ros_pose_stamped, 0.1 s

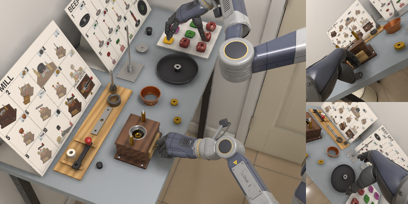R 552 -299 213, 0 0 -100, 94 34 0, 96, tips 15 -12 123, 21 106 124, 4 106 125, -13 107 122, -28 104 102. L 483 45 32, 42 1 -91, -91 -2 -42, 16, tips 15 -30 125, 24 -61 125, 6 -61 124, -10 -40 66, -22 -39 60. Base. Camera 252 705 1127, 25 -59 -77, -92 -38 -1
right_pose: {position: {x: 0.5522, y: -0.2990, z: 0.2128}, orientation: {x: 0.573, y: 0.820, z: 0.001, w: 0.001}}
right_gripper: {position: 0.0960}
right_thumb: {thumb_x: 0.0150, thumb_y: -0.0121, thumb_z: 0.1231}
right_index: {index_x: 0.0211, index_y: 0.1057, index_z: 0.1242}
right_middle: {middle_x: 0.0040, middle_y: 0.1063, middle_z: 0.1253}
right_ring: {ring_x: -0.0125, ring_y: 0.1067, ring_z: 0.1216}
right_little: {little_x: -0.0281, little_y: 0.1044, little_z: 0.1022}
left_pose: {position: {x: 0.4833, y: 0.0453, z: 0.0316}, orientation: {x: -0.697, y: 0.684, z: -0.152, w: 0.153}}
left_gripper: {position: 0.0160}
left_thumb: {thumb_x: 0.0153, thumb_y: -0.0299, thumb_z: 0.1247}
left_index: {index_x: 0.0235, index_y: -0.0613, index_z: 0.1250}
left_middle: {middle_x: 0.0058, middle_y: -0.0606, middle_z: 0.1244}
left_ring: {ring_x: -0.0100, ring_y: -0.0401, ring_z: 0.0661}
left_little: {little_x: -0.0216, little_y: -0.0392, little_z: 0.0601}
base: {forward: 0.0000, left: 0.0000, turn_left: 0.000}

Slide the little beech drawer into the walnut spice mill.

right_pose: {position: {x: 0.5528, y: -0.2994, z: 0.2124}, orientation: {x: 0.573, y: 0.820, z: 0.002, w: 0.000}}
right_thumb: {thumb_x: 0.0149, thumb_y: -0.0120, thumb_z: 0.1231}
left_pose: {position: {x: 0.4839, y: 0.0441, z: 0.0298}, orientation: {x: -0.695, y: 0.686, z: -0.151, w: 0.152}}
left_gripper: {position: 0.0202}
left_thumb: {thumb_x: 0.0154, thumb_y: -0.0295, thumb_z: 0.1239}
left_index: {index_x: 0.0235, index_y: -0.0644, index_z: 0.1260}
left_middle: {middle_x: 0.0068, middle_y: -0.0665, middle_z: 0.1264}
left_ring: {ring_x: -0.0100, ring_y: -0.0401, ring_z: 0.0662}
left_little: {little_x: -0.0214, little_y: -0.0393, little_z: 0.0602}
base: {forward: -0.0001, left: 0.0001, turn_left: 0.000}
